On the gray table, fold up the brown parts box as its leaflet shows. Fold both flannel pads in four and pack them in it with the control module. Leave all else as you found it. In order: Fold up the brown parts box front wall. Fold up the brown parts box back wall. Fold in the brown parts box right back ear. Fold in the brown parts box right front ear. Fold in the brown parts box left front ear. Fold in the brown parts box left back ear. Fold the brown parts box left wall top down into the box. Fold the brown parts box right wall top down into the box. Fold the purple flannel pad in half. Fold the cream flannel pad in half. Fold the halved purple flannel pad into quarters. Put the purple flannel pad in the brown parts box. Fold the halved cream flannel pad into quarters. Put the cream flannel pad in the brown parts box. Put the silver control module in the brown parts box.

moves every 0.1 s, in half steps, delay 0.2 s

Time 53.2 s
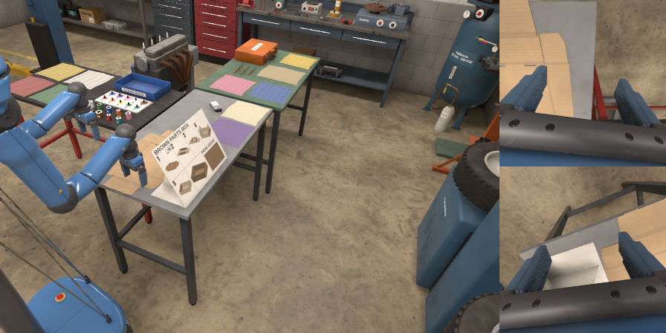C539 R396734515500600500417500556094e360697447 L326726582500600500417500556094e282692520

hold
R502480506507500495500
R505452513518500486500
R507432517527500482500
R509424516529500482500
R507422512527500481500 L499498498
R504420511527500481500
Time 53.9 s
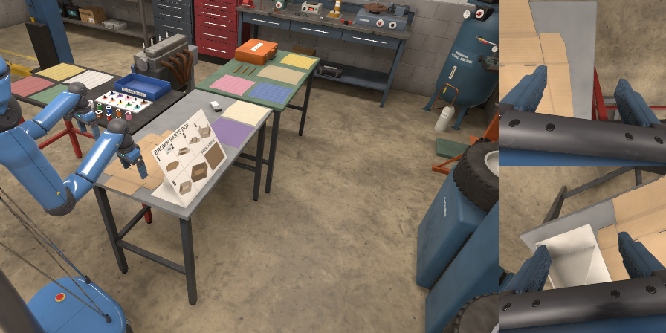C539 R397725518508599512417500556094e359697444 L326726582500600500417500556094e282692520

R515426522524494486500
R535436540520488492500
R548440550517484493500
R552440550514482492500
R554444547511482489500
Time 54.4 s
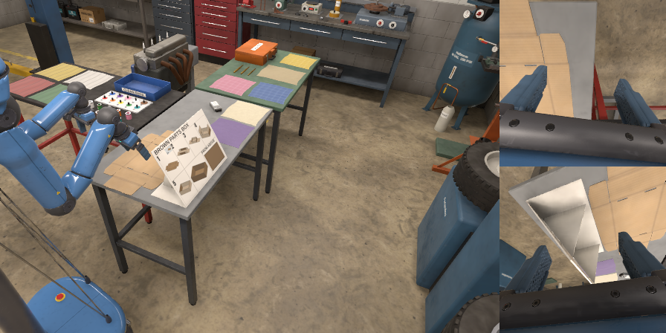C539 R403703525521590538414499551094e359697445 L326726582500600500417500556094e282692520

R555454545506482489500
R557468544497478488500
R559486545488476487500
R564492546484474487500
R564492546482474488500
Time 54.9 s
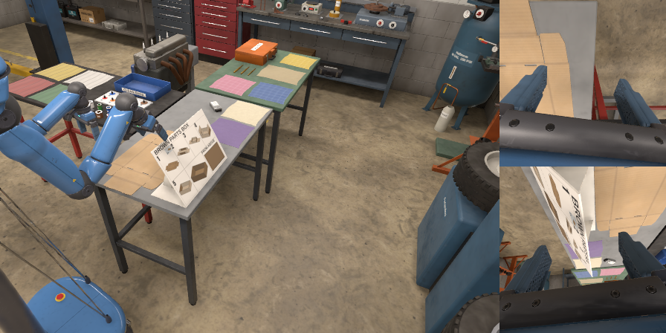C539 R418691538521587545406506533094e370692459 L326726582500600500417500556094e282692520

R562488542483474490500
R560482536485472491500
R559478530485472491500
R559476528484472491500
R557472524484472491500
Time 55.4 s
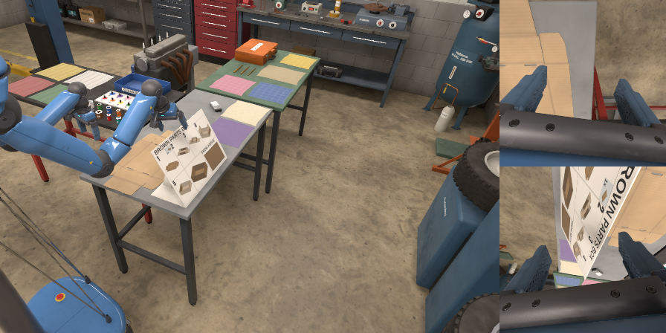C539 R434688549519591537402518508094e384681474 L326726582500600500417500556094e282692520

R555468523484472491500
R553466520484472493500
R554462515487472494500
R546468512487470494500
R533478508488468496500
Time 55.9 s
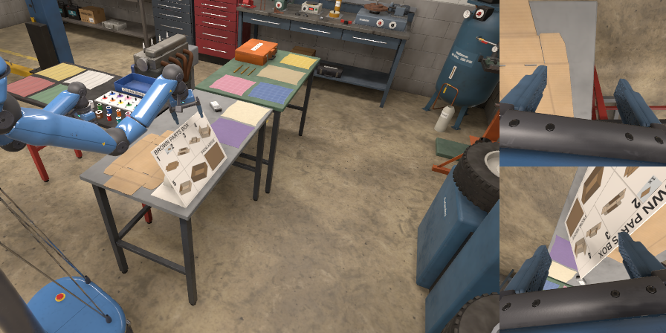C539 R450681556517595527405523478094e396665486 L326726582500600500417500556094e282692520

R526484507488468498500
R524484506491470499500
R523484504491470499500
R522484502489468500500
R520482501490468502500
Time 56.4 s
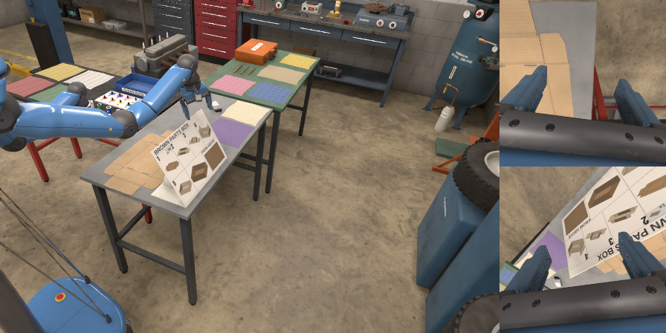C539 R460675558512597521417521448094e405651491 L326726582500600500417500556094e282692520

R518480497493468503500
R517480495494468502500
R515480494494468502500
R512480493493468503500
R511478491493468503500
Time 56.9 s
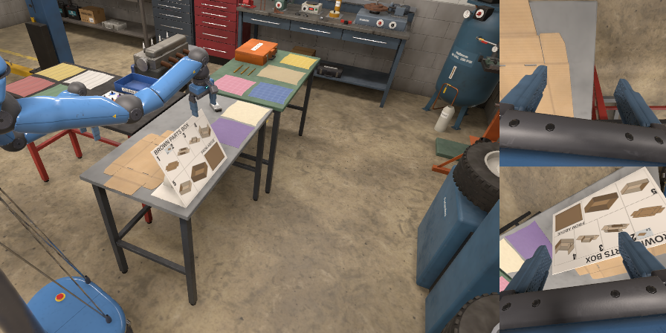C539 R466669558504599514439514422094e411637494 L326726582500600500417500556094e282692520

R511476489494468502500
R510478487495468504500
R506484489497476503500
hold
R499498498500498500500
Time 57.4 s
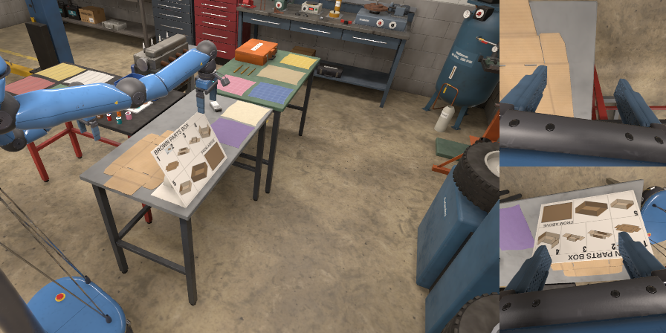C539 R469664555497600509465507406094e415623495 L326726582500600500417500556094e282692520

hold
hold
B500502499
B500507495
B499514489
B499522484
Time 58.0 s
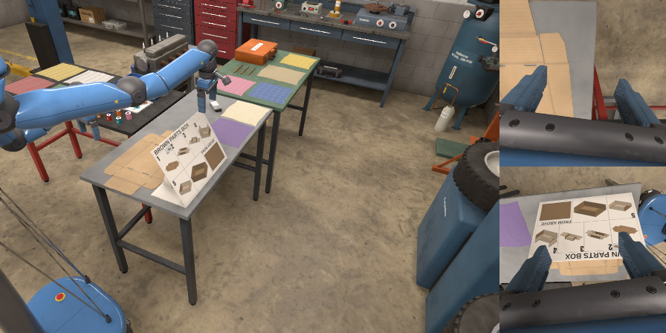C539 R469663555496600509468507406094e415621495 L326726582500600500417500556094e282692520

B498529480
B498535475
B498540471
B499546467
R501500502 B499550464
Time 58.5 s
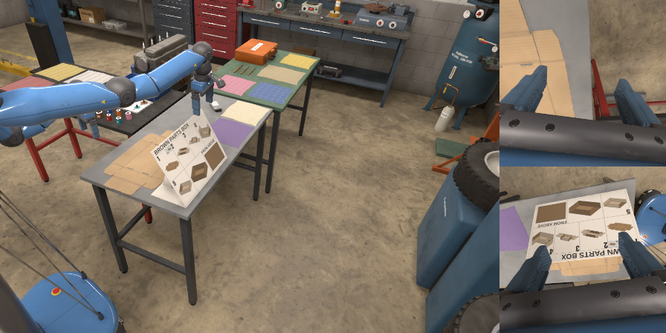C539 R464663549497600509460507408094e407621493 L324726588500600500422500562094e276692527

B499554461
B499557458
B499559456
B498561456
B498562456
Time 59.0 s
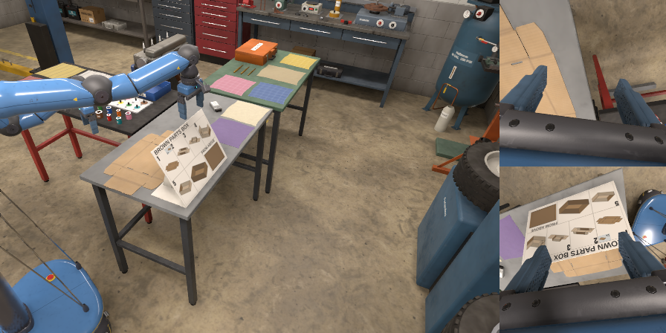C539 R455663541498600509449507414094e390621493 L321726597500600500431500572094e265692546

B499562455
B499560456
B499559457
B499556459
B499553461
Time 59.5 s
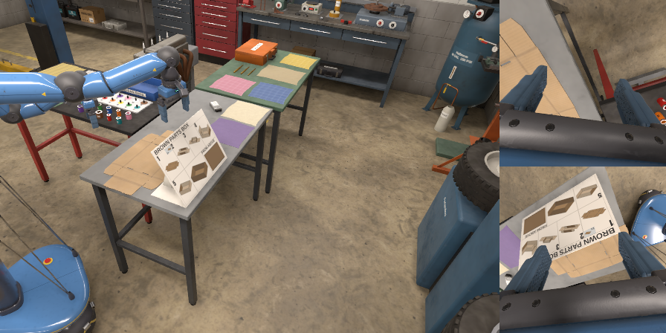C539 R439663531500600509433507426094e369621496 L318726612500600500446500584094e255692569

B498549464
B498544468
B498539472
B499533476
B499527480
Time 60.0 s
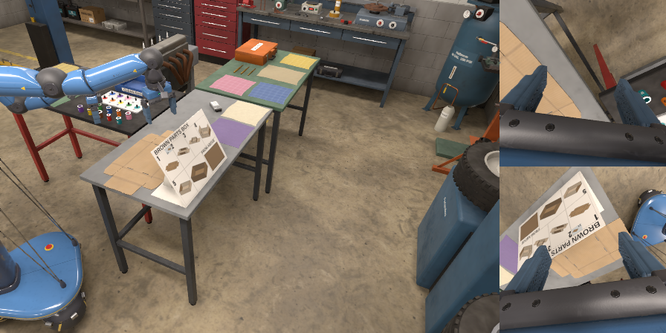C539 R427663526502600509424507436094e352621501 L319726623500600500458500591094e250692590

B499520485
B499513490
B499506495
hold
hold
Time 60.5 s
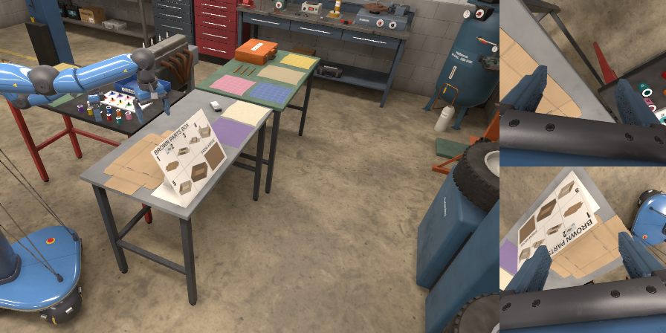C539 R422663525502600509420507440094e344621505 L320726628500600500463500593094e248692601

hold
hold
hold
hold
B501503496
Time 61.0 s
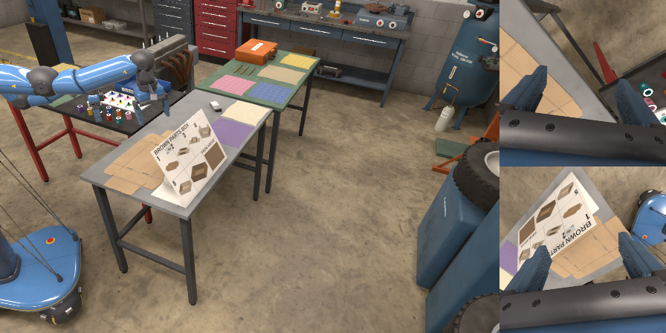C539 R422663523502600509420507441094e344621504 L320726627500600500464500593094e248692601

B502509488
B504518476
B506527465
B508535455
B509542447
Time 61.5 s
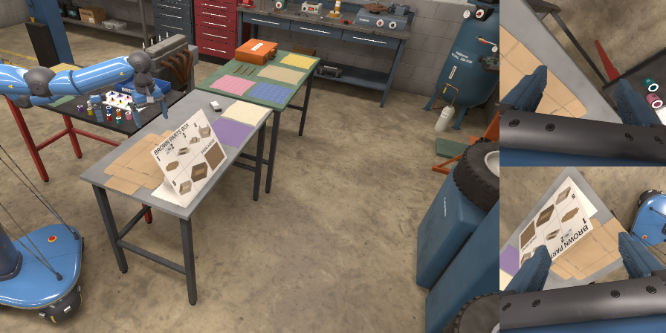C539 R421663519502600509418507444094e342621504 L323726627500600500467500594094e250692603

B511548439
B513553433
B515555428
B515557425
B515558423
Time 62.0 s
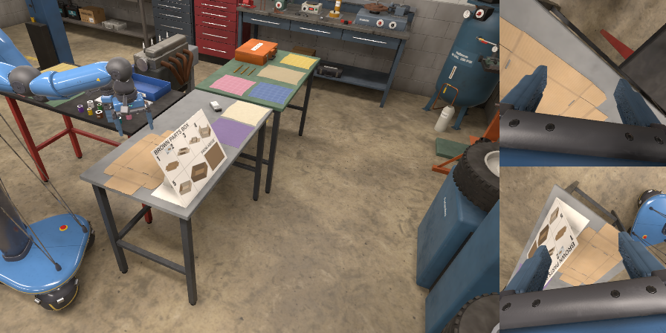C539 R410663499505600508407507465094e331621502 L340726627500600500491500600094e263692619

B515559423
B515557425
B514554429
B513551435
B511546441
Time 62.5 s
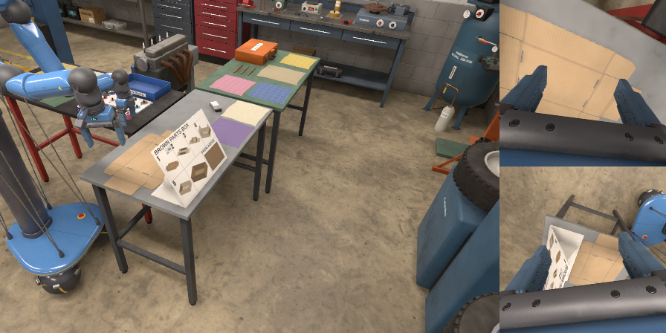C539 R391663478507600506400507494094e317621503 L362726620500600500520500598094e285692636

B509539449
B508532458
B506524468
B503516478
B501507490
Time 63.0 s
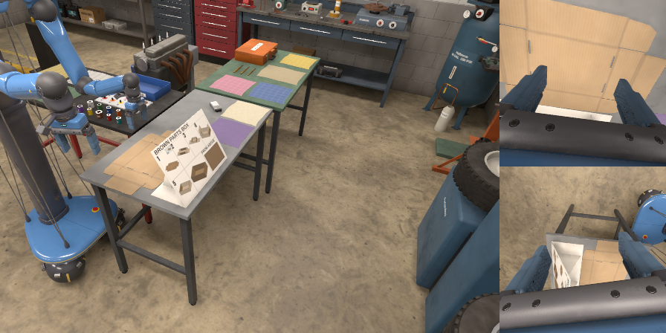C539 R376663467508600505401507513094e307621507 L375726613500600500539500592094e304692643

hold
hold
hold
hold
hold
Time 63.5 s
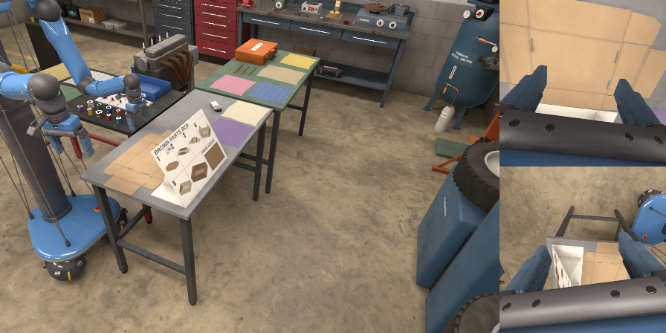C539 R373663465508600505402507516094e305621508 L376726611500600500542500591094e308692644

hold
R501504502 L501506502
R498518501e500518500 L498518501e500518500
R497534499e500536500 L497532499e500536500
R499548498e500546500 L499544498e500544500
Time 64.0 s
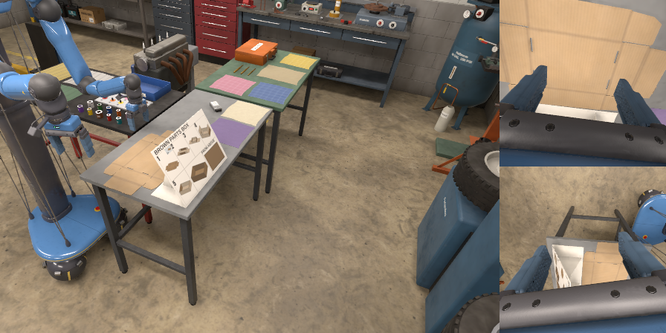C539 R373664465508600505402507516094e305621508 L377727611500600500542500591094e308692644

R501550497e500546500 L501550497e498542501
R500548500e500546500 L500548500e498542501
R499540503e500542500 L501542502e500542500
R499538503e500540500 L501538502e500540500
R498534501e500538500 L498536501e500538500
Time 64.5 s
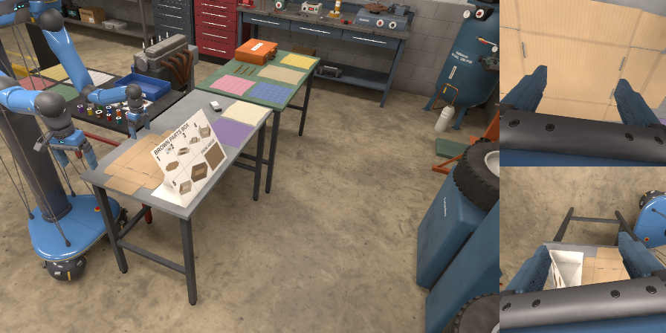C539 R373676465508600505402507516094e305633508 L376739611500600500542500591094e307703644

R498532501e500536500 L498534501e500538500
R500524500e502530499 L500524500e504538499
R500510500
L500500500
hold
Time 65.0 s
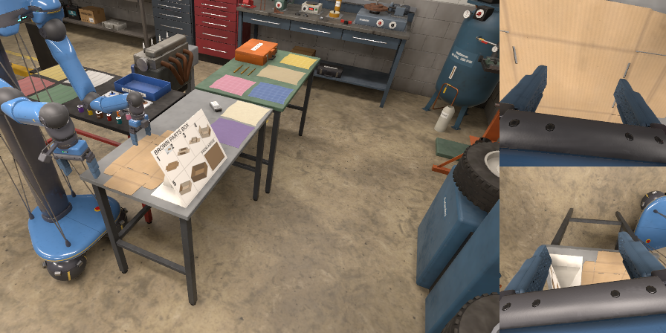C539 R373686465508600505402507516094e305643508 L376749611500600500542500591094e307714644

hold
hold
R510528524504514499493 L503506497500512500500
R521558548508528499487 L506512493500524500500
R523568558510534498500 L509514494500528500500
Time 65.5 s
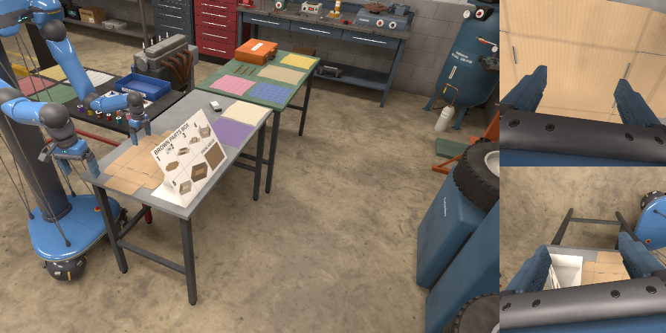C539 R373686466508600505402507518094e305644508 L376749611500600500543500590094e308714644

R519562557510534498485 L509514494500528500500
R514562561510532498500 L509512494500528500500
R509560561511532500493 L506512493500528500500
R506560562511532500500 L506512493499528498500
R503558561511534500493 L506512493500528500500
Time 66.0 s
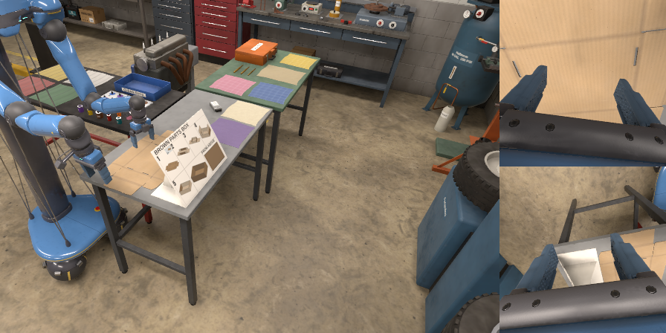C539 R379704482512599511412506548068e305660515 L379753609500600500565500576094e309714643

R500558565513532501500 L508512493500528500500
R498556564514532503494 L509512494500528500500
R494554565512532504500 L507512495500528500500
R490552566512532504493 L506512493500528500500
R487550565512532504500 L506512493499528498500
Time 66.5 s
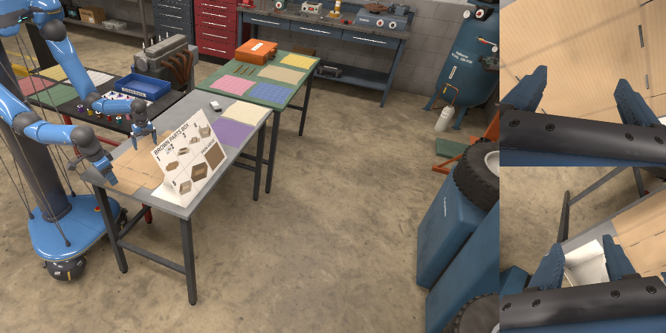C539 R379720499515597518432497573054e301677524 L381756607500600500583500555094e310713642

R485548564513532506493 L507512495499528498500
R480546564513530506500 L509512494500528500500
R479544565515530505494 L508512493500528500500
R474544564516532507500 L506514493500528500500
R472540565514530507493 L507514495500528500500
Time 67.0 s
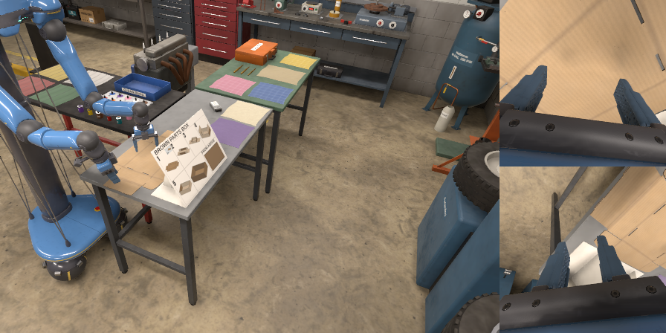C539 R375734518517595524457485589035e293691533 L383760605500600500595500530094e312712641

R470538564514530507500 L507512495500528500500
R468536565515530509493 L508512493500528500500
R463534564515530511500 L508512493500528500500
R462532561515530511493 L507512495500528500500
R459530559515528511500 L507512495500528500500
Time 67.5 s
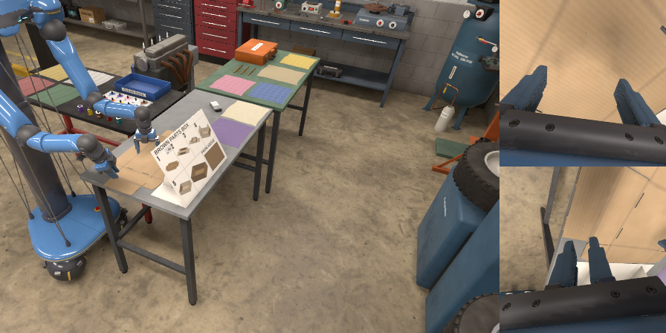C539 R367745536519593532487470595020e283703542 L385764604500600500600500503094e314711640

R457526560513528512495 L508512493499528498500
R455524559513528512500 L508512493499528498500
R452522558513528512494 L507512495500528500500
R450520557514528514500 L506512493500528500500
R452516552514526514500 L506510493500524500500
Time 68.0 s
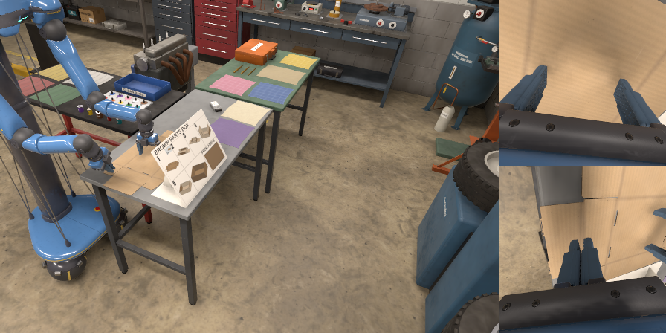C539 R355753552518590539517458589000e270712550 L387767602500600500597500476094e316710639

R470510532510516509500 L503506497500514500500
L502502499
R500500500
R502500499500500500500 L502500499500500500500
R500500500
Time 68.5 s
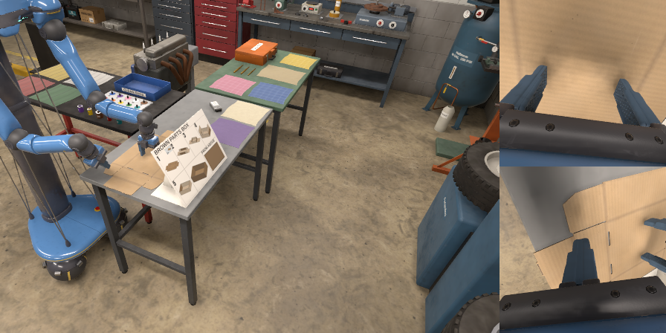C539 R347755561518588543534453582000e260716554 L388769601500600500593500462094e317709638

hold
L498500501
L498502501
L500504500
L500504500
L500504500
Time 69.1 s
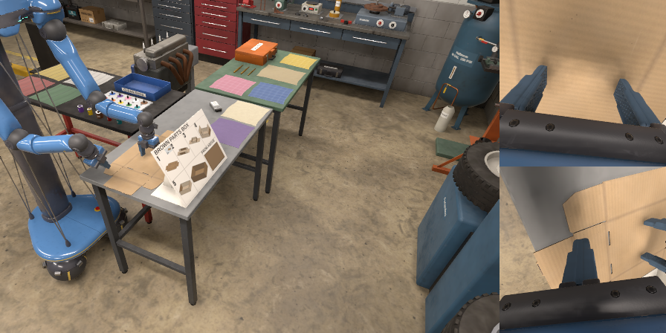C539 R347755561518588543534453582000e260716554 L388770601500600500593500462094e317709638

L498504501
L498504501
L500504500
L500504500
L500504500
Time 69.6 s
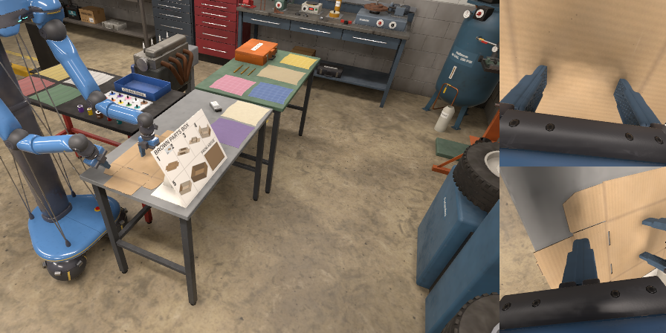C539 R347756561518588543534453582000e260716554 L388771601500600500593500462094e317709638

L500506500
L500500500
hold
hold
hold
hold
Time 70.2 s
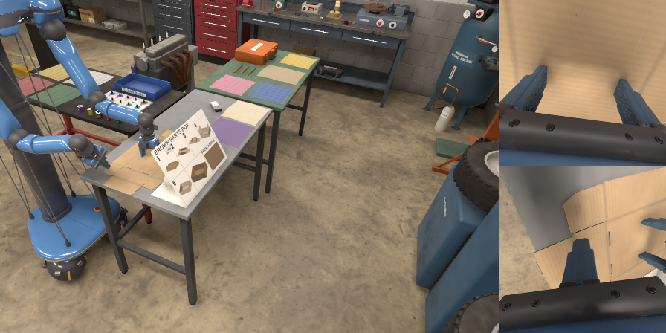C539 R347756561518588543534453582000e260716554 L388771601500600500593500462094e317709637

hold
L497500499
L493502499
L486502497
L474502495
L465502493
L461502494
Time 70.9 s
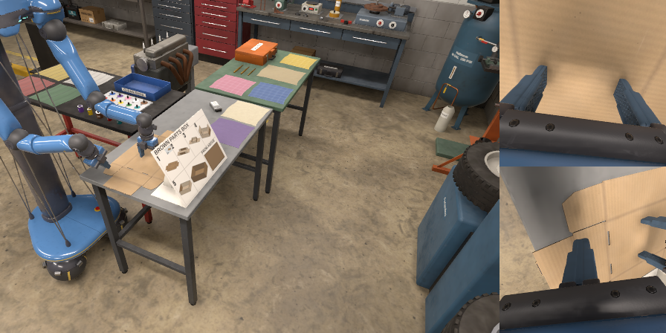C539 R347756561518588543534453582000e260716554 L386771600500600500593500462094e316709638

L461502494
L462504492
L463504493
L463504493
L460504492
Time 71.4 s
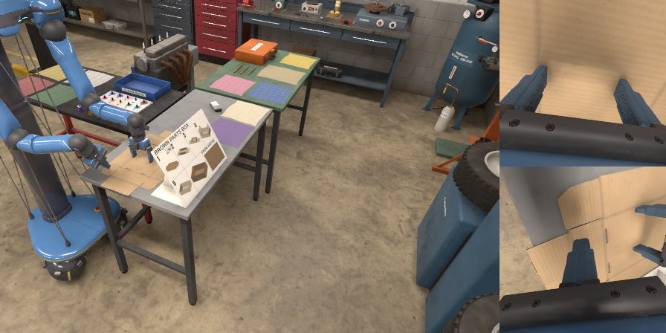C539 R347755561518588543534453582000e260716554 L376771598500600500593500462093e308713639

L460504492
L463504493
L463504493
L465504494
L472504494
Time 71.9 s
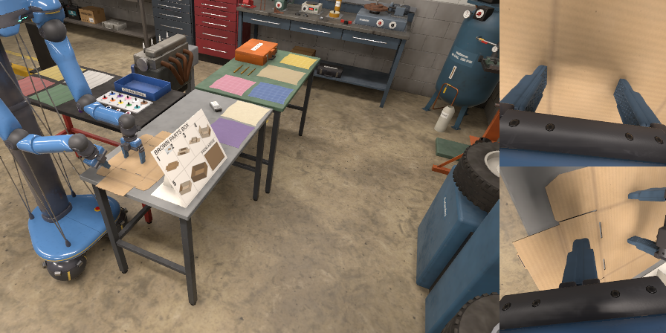C539 R347756561518588543534453582000e260716554 L366771597500600500593500462094e301716642

L481504497
hold
hold
hold
L500506500
